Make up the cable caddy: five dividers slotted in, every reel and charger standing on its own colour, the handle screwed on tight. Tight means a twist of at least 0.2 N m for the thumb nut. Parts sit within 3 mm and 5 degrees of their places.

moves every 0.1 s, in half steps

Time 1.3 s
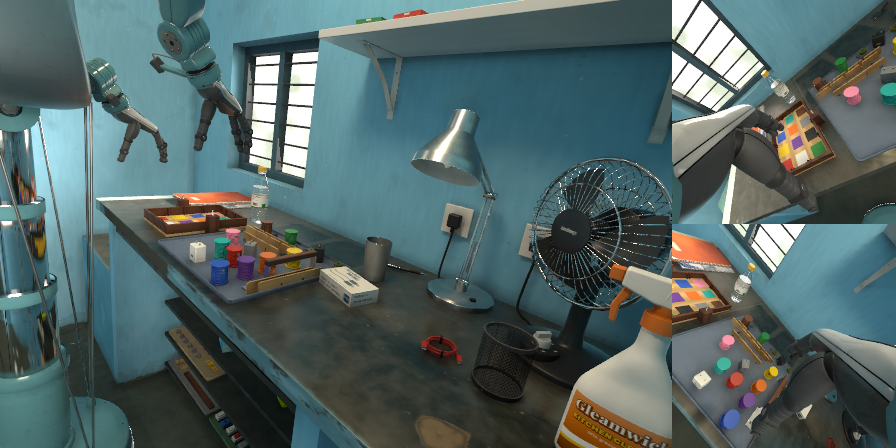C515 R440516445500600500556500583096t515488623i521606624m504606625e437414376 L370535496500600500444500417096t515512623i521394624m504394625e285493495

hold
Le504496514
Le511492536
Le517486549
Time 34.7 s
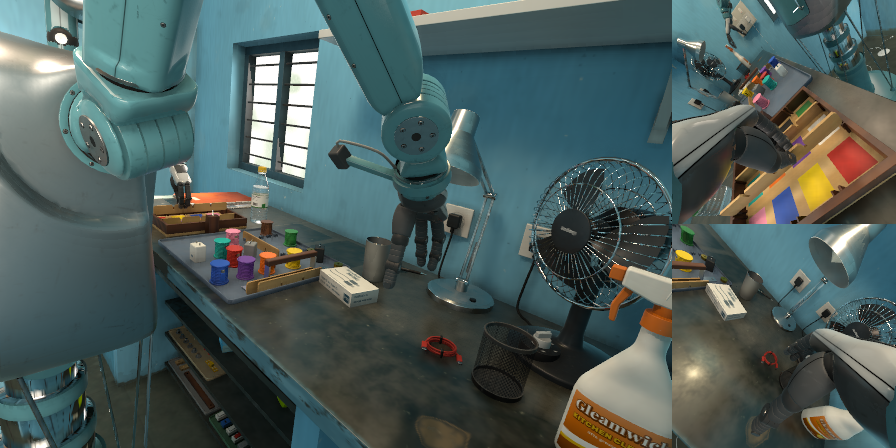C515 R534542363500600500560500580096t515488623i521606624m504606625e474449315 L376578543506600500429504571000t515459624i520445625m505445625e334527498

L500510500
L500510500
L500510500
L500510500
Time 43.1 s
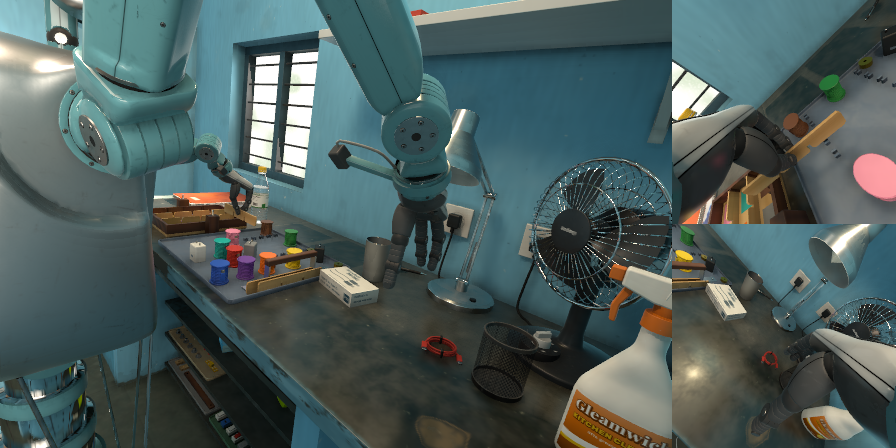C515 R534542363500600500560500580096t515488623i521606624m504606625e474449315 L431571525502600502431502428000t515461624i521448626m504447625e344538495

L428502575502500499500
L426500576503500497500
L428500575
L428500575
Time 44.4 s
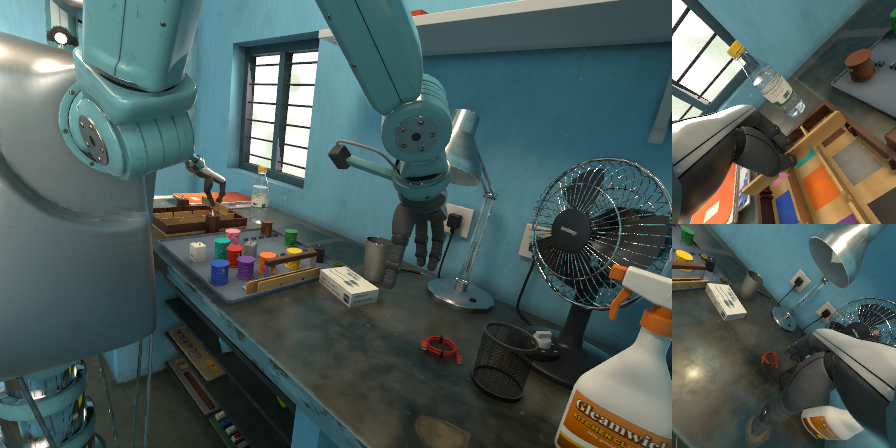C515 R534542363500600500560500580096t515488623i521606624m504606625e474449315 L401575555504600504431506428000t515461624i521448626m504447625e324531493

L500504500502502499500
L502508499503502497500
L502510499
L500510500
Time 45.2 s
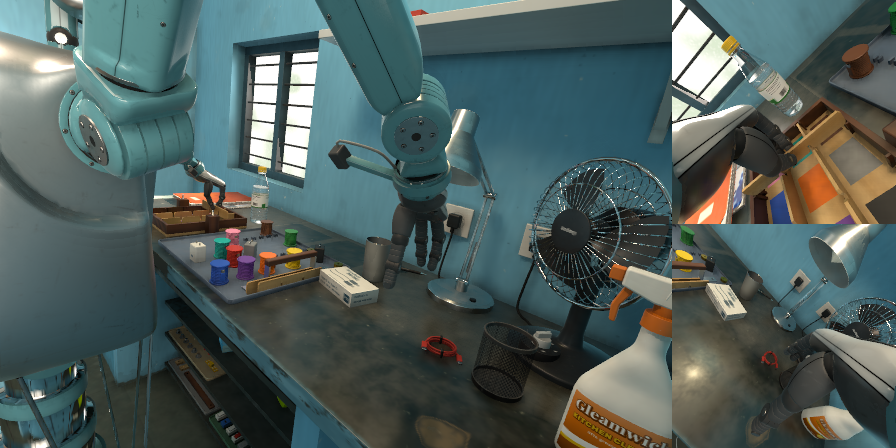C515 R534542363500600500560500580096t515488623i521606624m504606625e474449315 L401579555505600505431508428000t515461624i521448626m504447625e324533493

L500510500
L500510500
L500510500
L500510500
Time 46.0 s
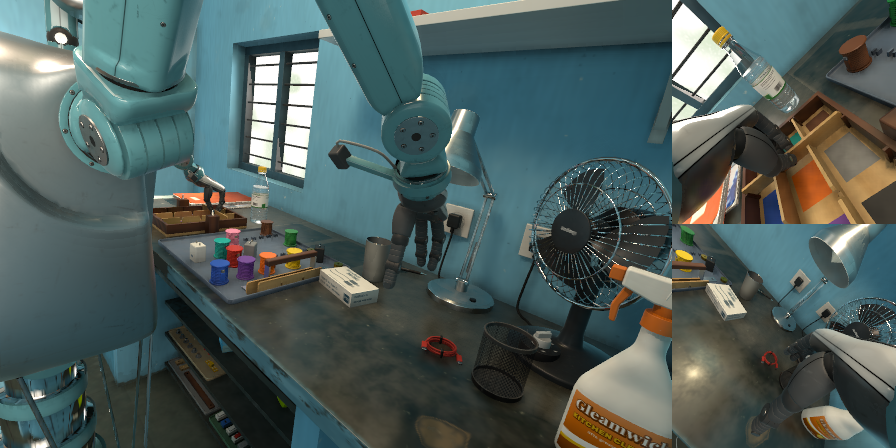C515 R534542363500600500560500580096t515488623i521606624m504606625e474449315 L401583555505600505431508428000t515461624i521448626m504447625e324535492

L500510500
L500510500
hold
L500502500
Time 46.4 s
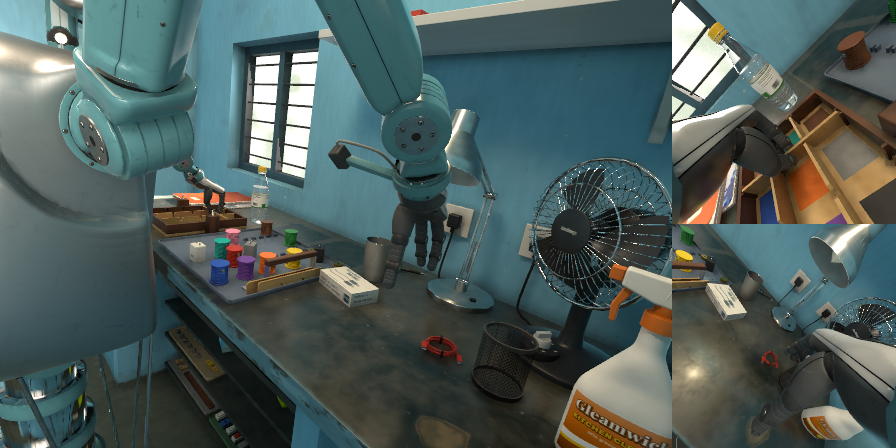C515 R534542363500600500560500580096t515488623i521606624m504606625e474449315 L401585555505600505431508428000t515461624i521448626m504447625e324535492

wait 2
Lt501491497i499506497m501503498
Lt501500500i500501500m500501500
Lt500501500i500499500m500499500
Lt500501500i500499500m500498500
Lt500501500i500498500m500498500
Lt500502500i500497500m500497500
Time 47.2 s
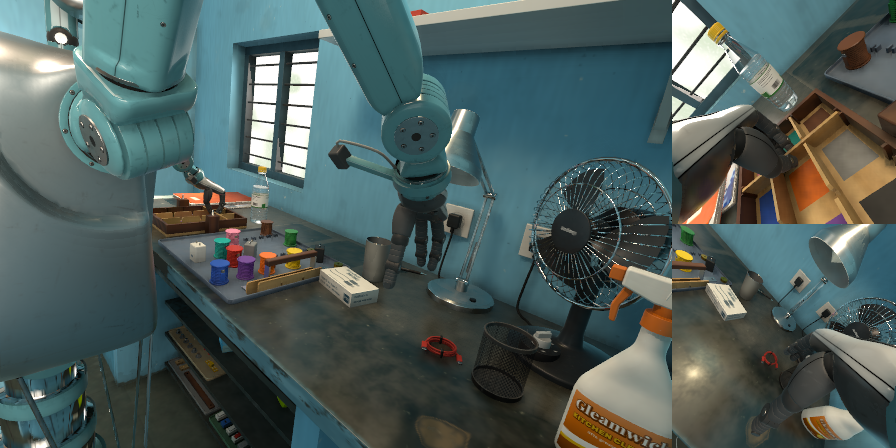C515 R534542363500600500560500580096t515488623i521606624m504606625e474449315 L401585555505600505431508428003t515463624i521445626m504445625e324535492

Lt500508500i500491500m500492500
Lt500506500
hold
hold
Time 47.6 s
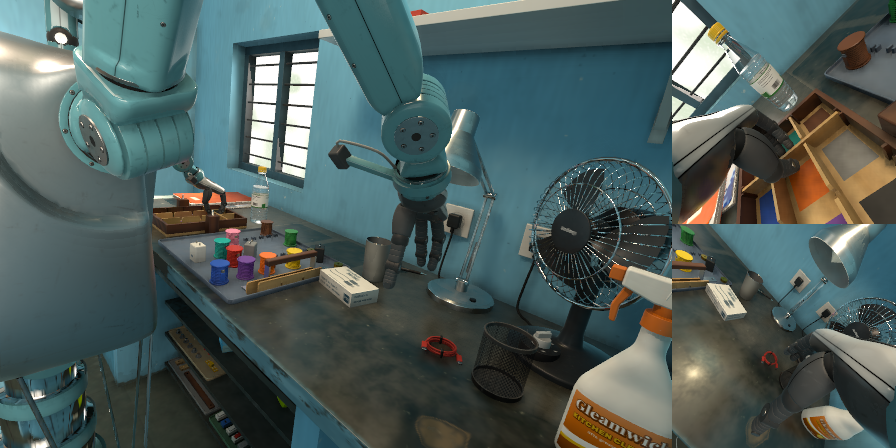C515 R534542363500600500560500580096t515488623i521606624m504606625e474449315 L401584555505600505431508428018t515470624i521437626m504437625e324535492

hold
hold
L500494500
L500480500
L500470500
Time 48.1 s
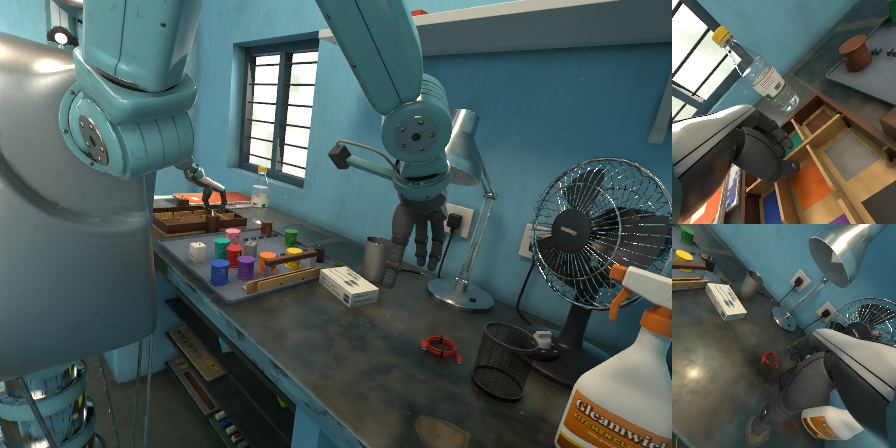C515 R534542363500600500560500580096t515488623i521606624m504606625e474449315 L401582556505600506431508428018t515470624i521436626m504437625e324535492

L502470499
L500480500
hold
hold
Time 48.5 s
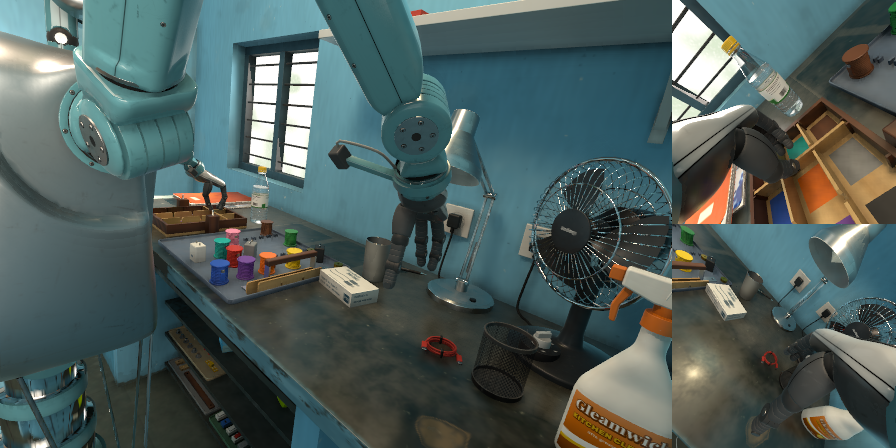C515 R534542363500600500560500580096t515488623i521606624m504606625e474449315 L401578555506600505431508428018t515470624i521436626m504437625e324533492

hold
Lt500501500i500498500
Lt500510502i499488502m501507494
Lt500525503i497473502m501519476
Lt500533500i496467498m502517462
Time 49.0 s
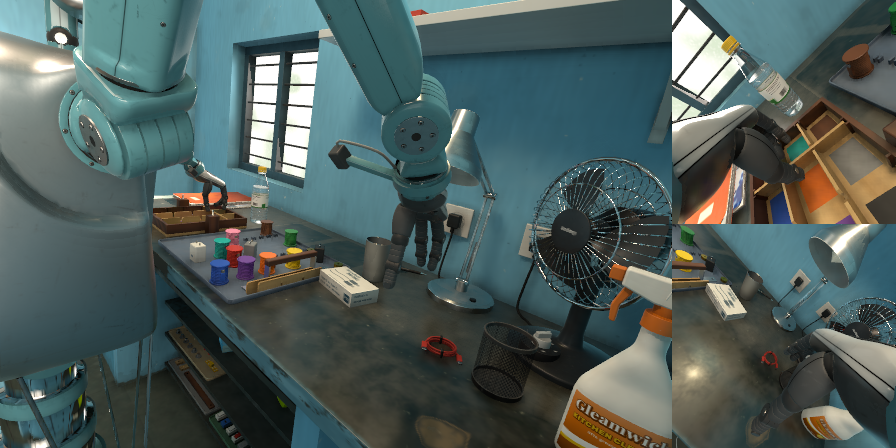C515 R534542363500600500560500580096t515488623i521606624m504606625e474449315 L401578556505600505431508428038t515487627i520416628m505452608e324533492

Lt500531496i495472495m501508462
Lm501503477
Li498493498
Lm500500495
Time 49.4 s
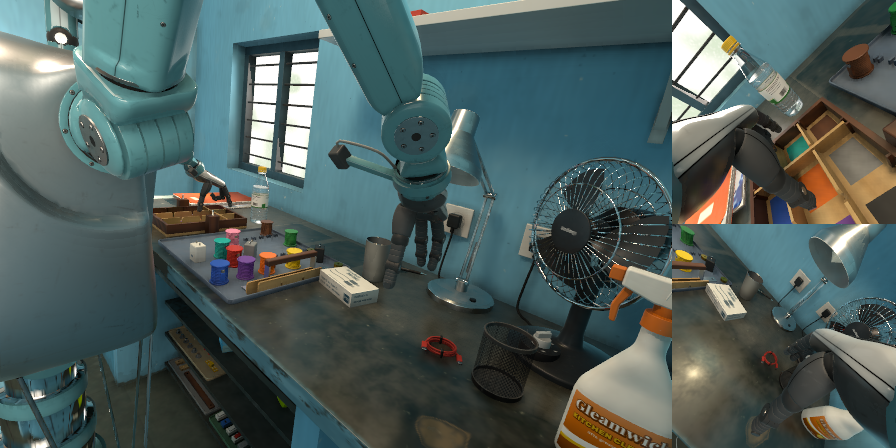C515 R534542363500600500560500580096t515488623i521606624m504606625e474449315 L401578556505600505431508428070t515511623i515394623m506457577e324533492

hold
Lt500501500m500499498
hold
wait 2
L504472489500502500500t500490502i500510502
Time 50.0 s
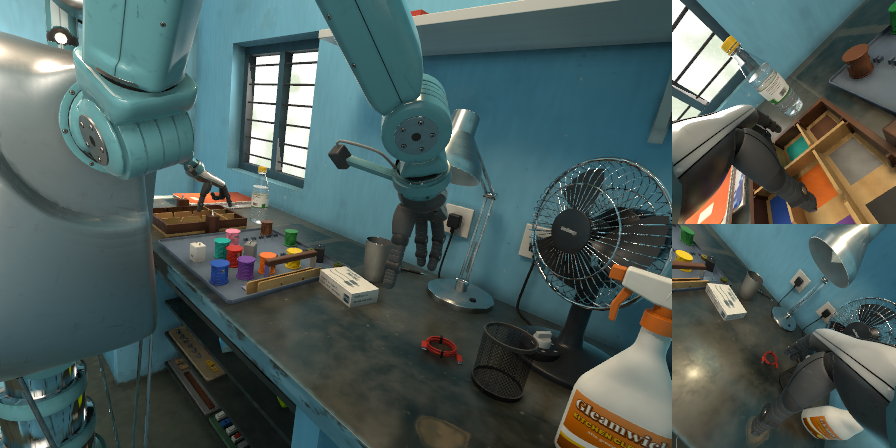C515 R534542363500600500560500580096t515488623i521606624m504606625e474449315 L401578555505600505430508429072t515512623i515395624m506456575e324533492

L513446475500506500500t500484502i500516502
L527442447500512500500t500484501i500516501
L539458420498518501500t500488500i500512500
L545478404498524501500t500490500i500511500
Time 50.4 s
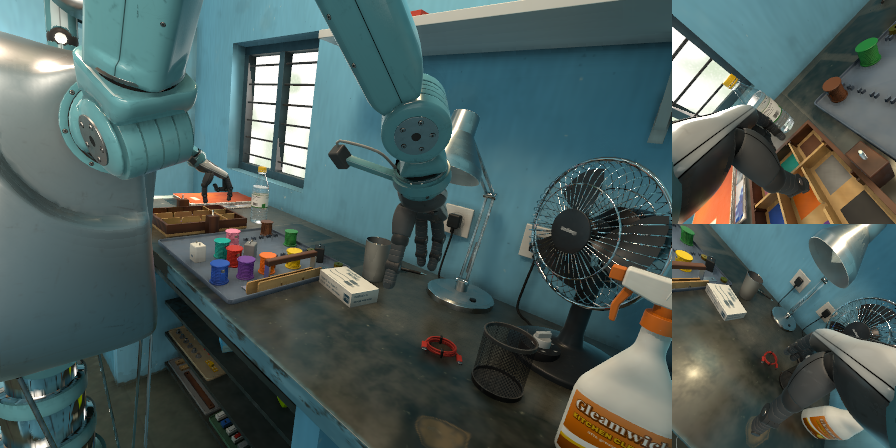C515 R534542363500600500560500580096t515488623i521606624m504606625e474449315 L408567542506600505424508436043t515494625i515414625m506456575e322530493

L550492400498528501500t500487500i500512500
L551500397497532503500t500488500i500512500
L551500397497534503500t500490500i500512500
L551500397498536501500t500491500i500512500
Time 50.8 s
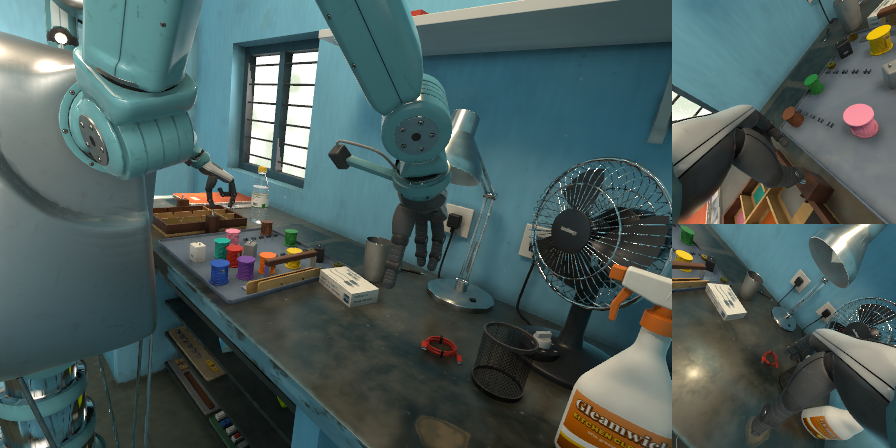C515 R534542363500600500560500580096t515488623i521606624m504606625e474449315 L419567521505600503411506455022t515480625i515430626m506456574e324532493

L549500398498536501500t500491500i500506500e527508506
L549500398498538501500t500494500i500503500e534508509
L550500400498538501500t500496499i500507499m500500499
L548502400499540503500t500498500i500503500m500501500
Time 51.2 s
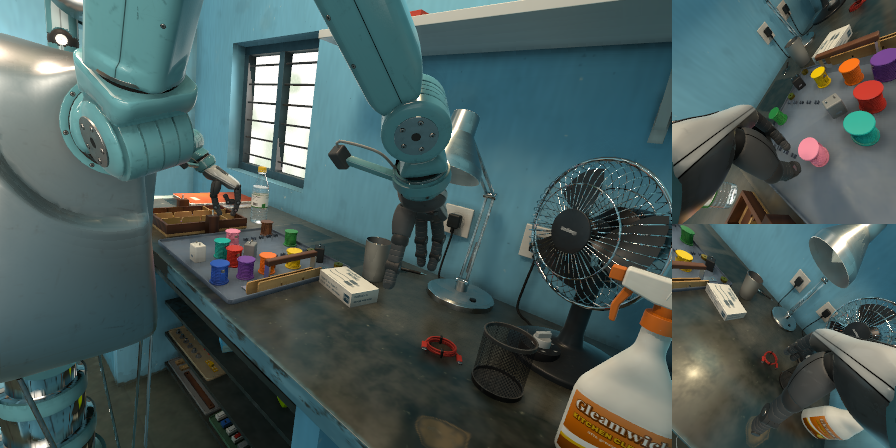C515 R534542363500600500560500580096t515488623i521606624m504606625e474449315 L429567499504600501402505482010t515472624i515437625m506456574e331535494

L549498402499540503500t500496499i500503499m500501500
L547500403499538503500t501489497i501509497m500500498
L547500403498538501500t500499500i499500500m500499500
L549500402498540501500t500496499i500504499m500500499
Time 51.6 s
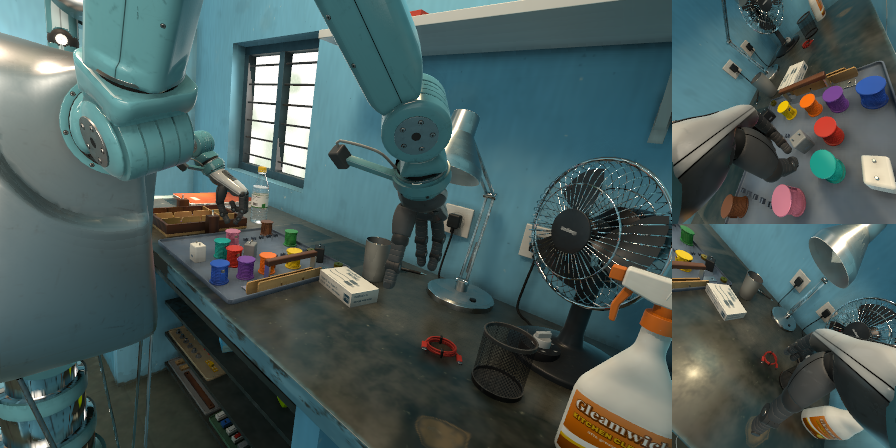C515 R534542363500600500560500580096t515488623i521606624m504606625e474449315 L439567478503600500401503511003t516467623i516441624m506456573e344538495

L549500402499540503500t499504502i499494502m500500501
L550500400501538502500
L551500397501536502500t500503501
L551500397500536500500
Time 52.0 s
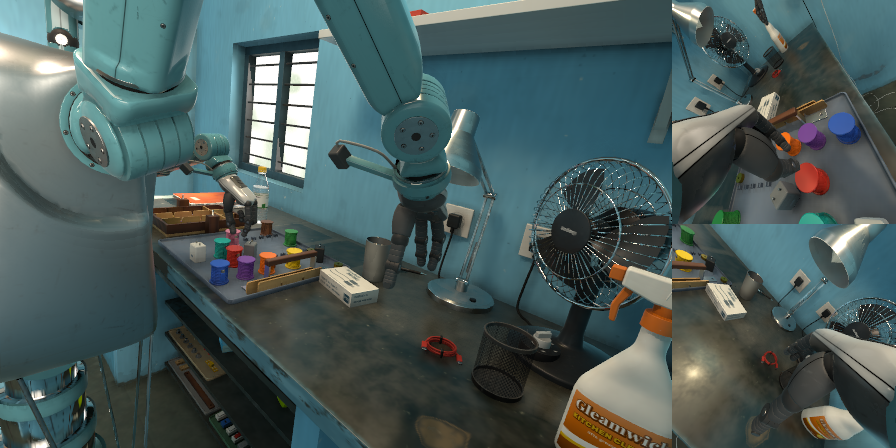C515 R534542363500600500560500580096t515488623i521606624m504606625e474449315 L450567457501600500407501538007t515469625i515437626m506456574e362541493

L549500398500534500500
L549500398501532502500
L549504398501528502500
L546524406500526500500
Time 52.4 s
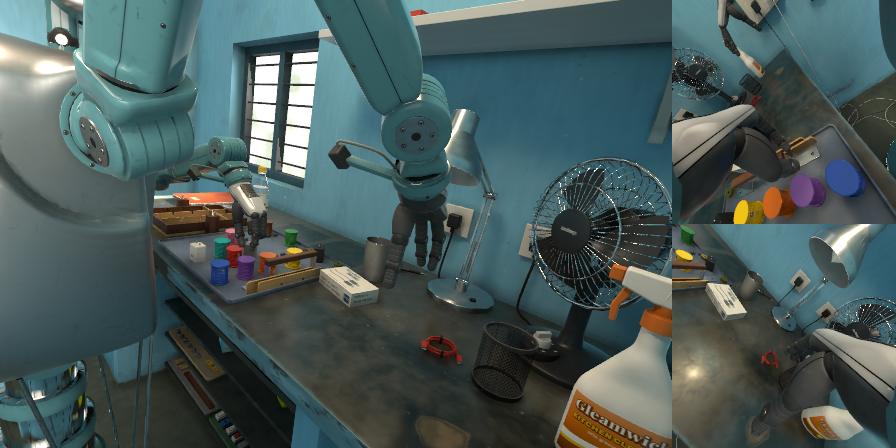C515 R534542363500600500560500580096t515488623i521606624m504606625e474449315 L461568435500600500418500558008t515469624i515437626m506456574e381541486

L540544417500522500500
L526556445500516500500
L512556473499508498500
L503536492
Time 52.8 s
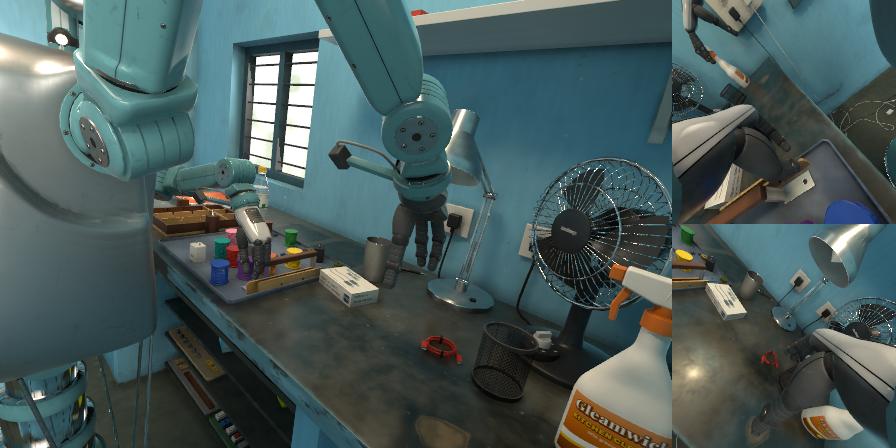C515 R534542363500600500560500580096t515488623i521606624m504606625e474449315 L465579425499600500425500566008t515469624i515437626m506456574e389545478

L500514500
L499502503500500500500
hold
L501502502
L501516502
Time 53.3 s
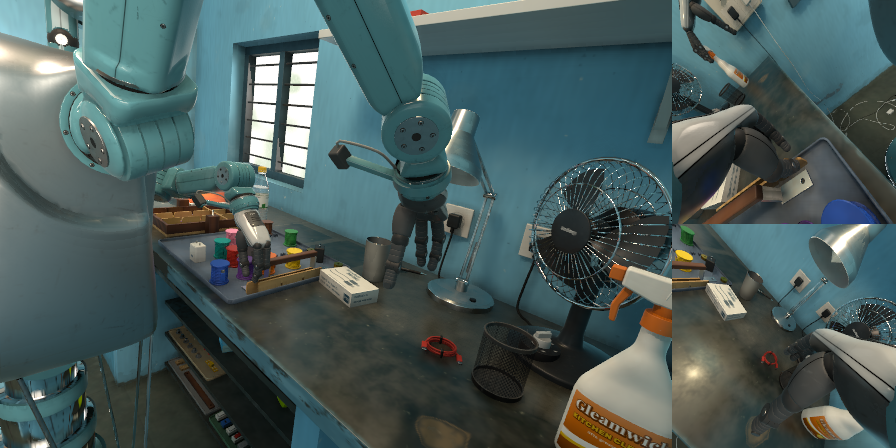C515 R534542363500600500560500580096t515488623i521606624m504606625e474449315 L466580425500600500425500566008t515469624i515437626m506456574e388546478

L503530501
L503530501
L500520500
L500510500
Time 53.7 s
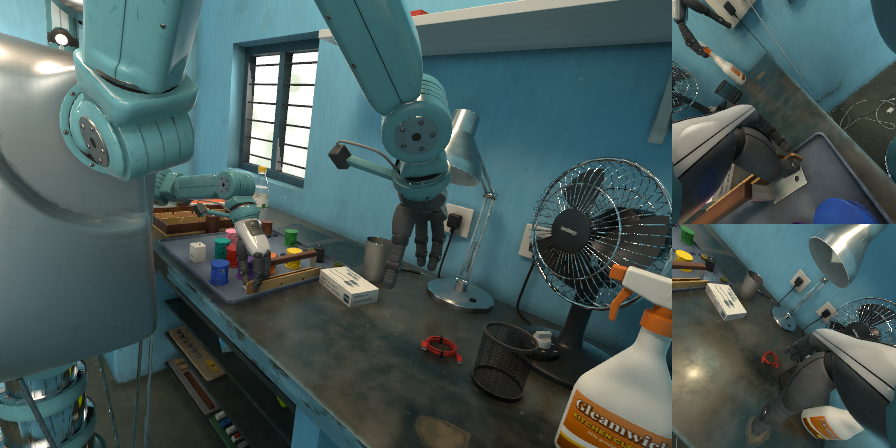C515 R534542363500600500560500580096t515488623i521606624m504606625e474449315 L466585425500600500425500566008t515469624i515437626m506456574e387549477

L500504500
hold
hold
Lt500497500i501504500
Lt500495500i501506500
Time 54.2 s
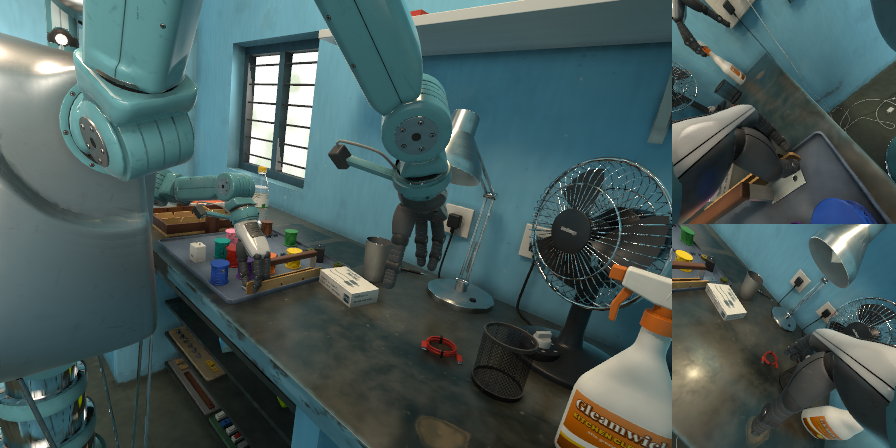C515 R534542363500600500560500580096t515488623i521606624m504606625e474449315 L466586425500600500425500566007t515469624i516438626m506456574e387549477

Lt500495500i501506500
Lt500495500i501506500
Lt500495500i501506500
Lt499495500i500506499
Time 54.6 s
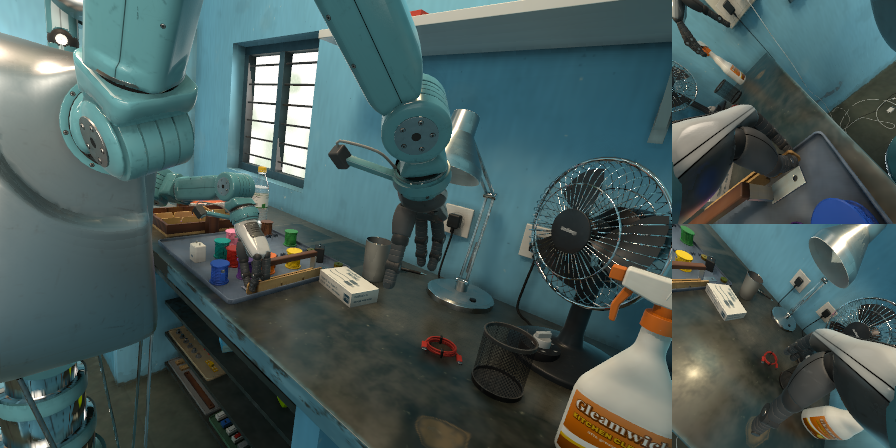C515 R534542363500600500560500580096t515488623i521606624m504606625e474449315 L466586425500600500425500566000t515463625i517445626m506456574e387549477

Lt500497500i500504499
Lt500496498i500506498
Lt501492497i501509497m500500497
Lt501489496i502512496
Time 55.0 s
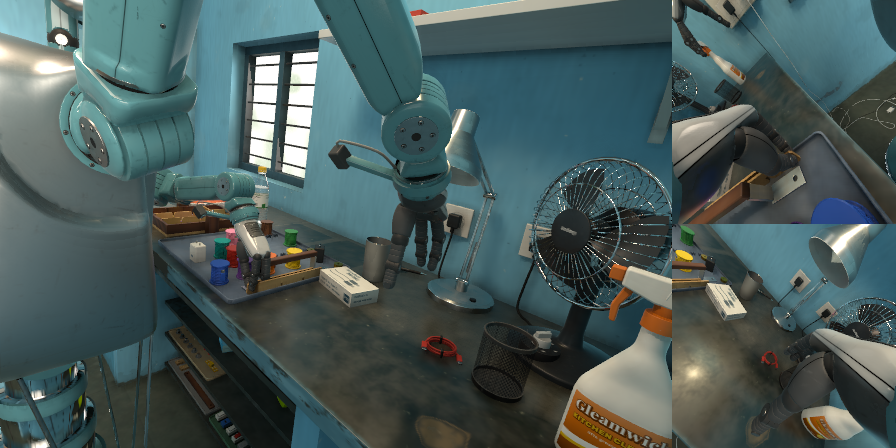C515 R534542363500600500560500580096t515488623i521606624m504606625e474449315 L466586425500600500425500566000t515462624i516447626m506456573e387549477

Lm500500497
Lm500500497
Lm500500497
Lm500500497
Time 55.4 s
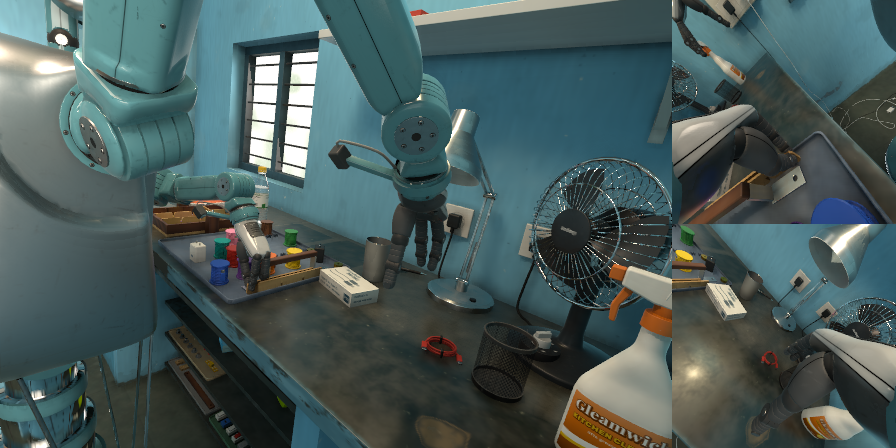C515 R534542363500600500560500580096t515488623i521606624m504606625e474449315 L466586425500600500424500566000t515462624i516448626m506456569e387549477

hold
Lm500500497
L500498500
L500486500m500500497
L500472500e506480508
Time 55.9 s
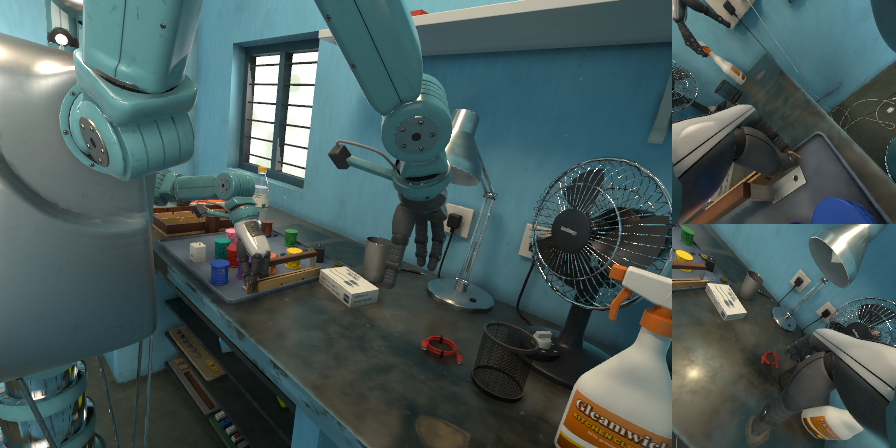C515 R534542363500600500560500580096t515488623i521606624m504606625e474449315 L466585425500600500424500566000t515462624i516448626m506456565e387549477

L500460500
L500456500m500499499
L500458500
L500462500
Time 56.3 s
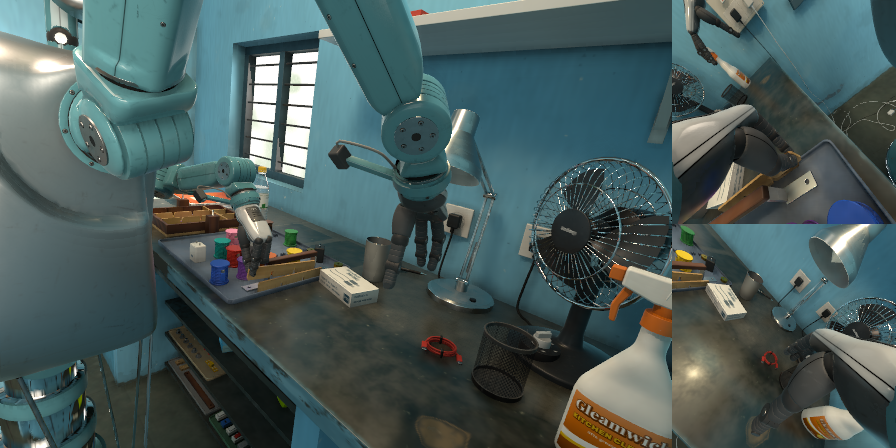C515 R534542363500600500560500580096t515488623i521606624m504606625e474449315 L466576425500600500424500566000t515462624i516448626m506455563e389544479

L500476500
hold
hold
hold
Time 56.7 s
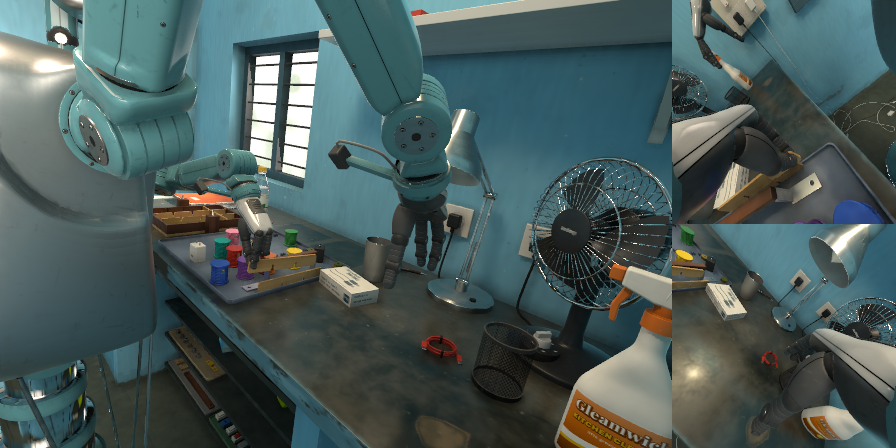C515 R534542363500600500560500580096t515488623i521606624m504606625e474449315 L466573425500600500424500566000t515462624i516448626m506455563e390542479

L500476500t502484494i503515494
L500448500t502482493i503517493
L500428500
L500420500t503482493i501517492
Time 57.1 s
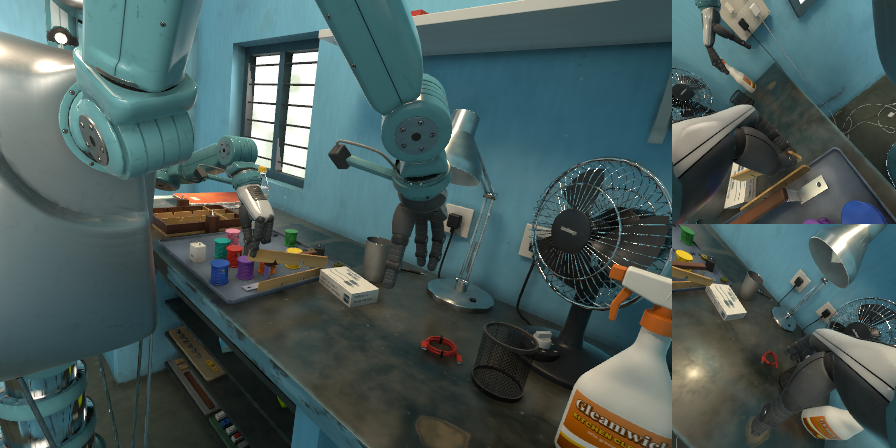C515 R534542363500600500560500580096t515488623i521606624m504606625e474449315 L466564425500600500424500566000t514461624i520448626m506455563e392538480

L500428500
L500446500t505483494i501517493
L500472500
hold
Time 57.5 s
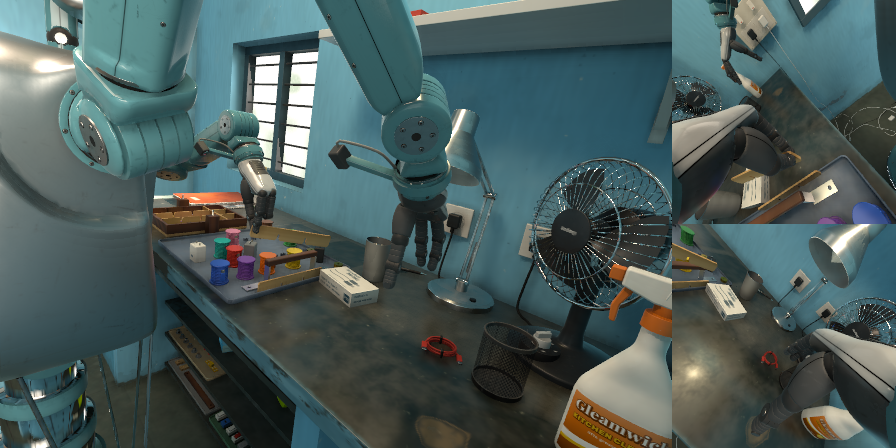C515 R534542363500600500560500580096t515488623i521606624m504606625e474449315 L466552425500600500424500566000t513460624i518448626m506455563e395532481

L500500500
hold
L497500503t506483493i501518492
L486500523500494500500
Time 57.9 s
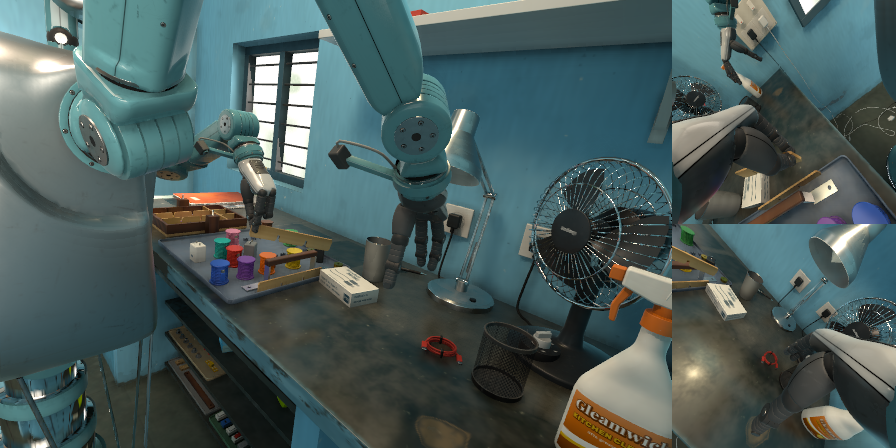C515 R534542363500600500560500580096t515488623i521606624m504606625e474449315 L466552426500600500425500566000t513460624i518448626m506455563e395532481

L471500550499486498500
L458500573498476496500t507483493i503517493
L448500586498470496500
L448500586498466496500
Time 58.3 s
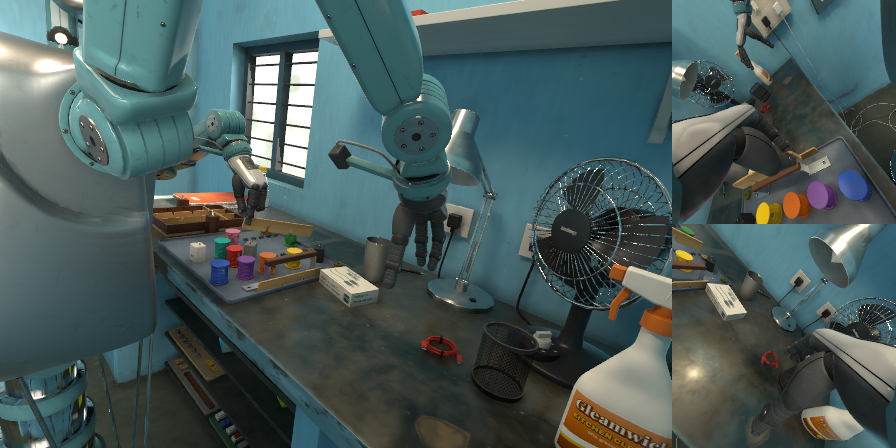C515 R534542363500600500560500580096t515488623i521606624m504606625e474449315 L457552439502600499415502553000t515460624i519448626m506455563e382534489

L451500582500464496500
L455500576501464497500i500518492
L457502571501464497500
L460500568501462497500
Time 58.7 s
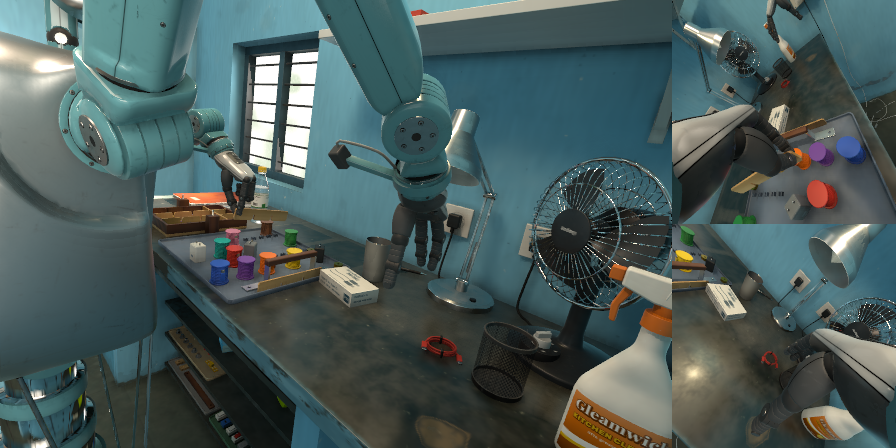C515 R534542363500600500560500580096t515488623i521606624m504606625e474449315 L448552456505600500404505529000t515461624i517448626m506455563e365535495

L461500565502462495500t507483494i503517493
L463500564502464495500
L462500562503464497500
L463500560503464497500
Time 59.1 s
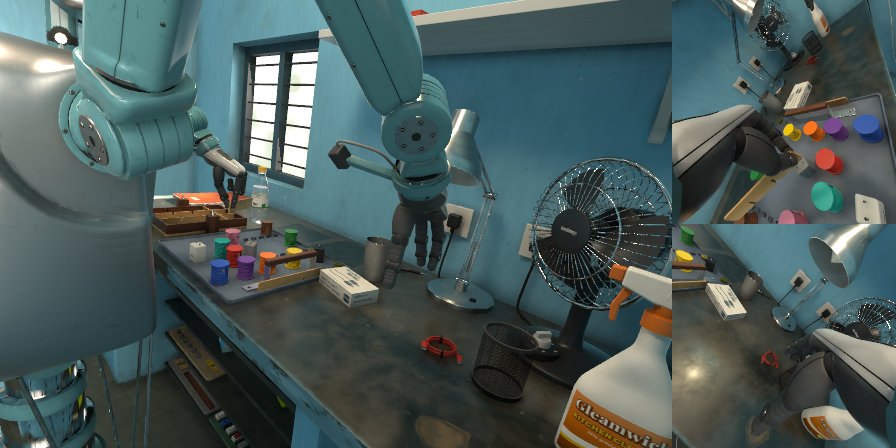C515 R534542363500600500560500580096t515488623i521606624m504606625e474449315 L439552470508600503400508502000t516461624i516448626m506455563e351536496

L465500559503464497500
L465502559503464497500
L465500559503462497500t504482493
L465500559504462498500
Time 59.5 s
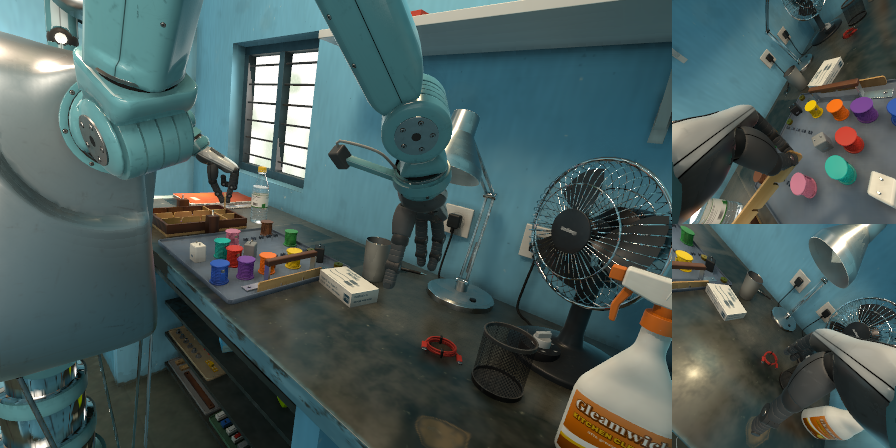C515 R534542363500600500560500580096t515488623i521606624m504606625e474449315 L432552482510599507404511475000t517461624i516448626m506455563e340535496

L465500559504464498500
L465500559504464498500
L463500560506464498500e464488498
L464500562506464498500
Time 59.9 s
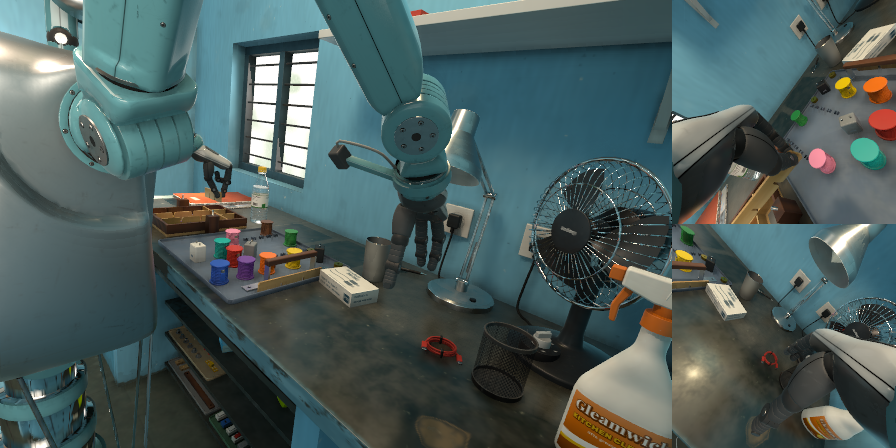C515 R534542363500600500560500580096t515488623i521606624m504606625e474449315 L424552495509599513414514451000t517461624i516448626m506455563e332533495

L464500562506464498500
L463500564506462498500
L461500565504462498500
L460502568504464500500t502482493
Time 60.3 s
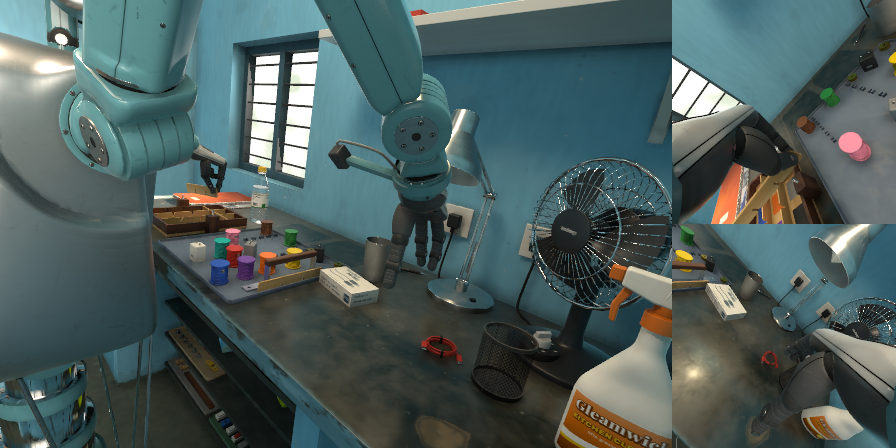C515 R534542363500600500560500580096t515488623i521606624m504606625e474449315 L416552509506598518431517430000t517461624i517448626m506455563e327532494

L459506570506464499500
L459524570506462499500
L463544566504464500500
L474570546504466500500
